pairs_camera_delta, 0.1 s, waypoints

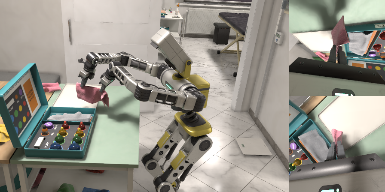R -395 -72 1861, -39 75 53, 42 -37 83, 7. L -264 -39 1809, -45 64 62, -43 46 -78, 6. Base. Camera 955, 5 -90 -43

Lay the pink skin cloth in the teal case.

R: position x=-24 y=-1 z=+0 rotation rx=+0.0 ry=-4.4 rz=-0.8 grip=-1 | L: position x=-15 y=-2 z=+3 rotation rx=+3.6 ry=-4.0 rz=-1.8 grip=-2 | base forward=+0 left=+0 turn_left=+0.0
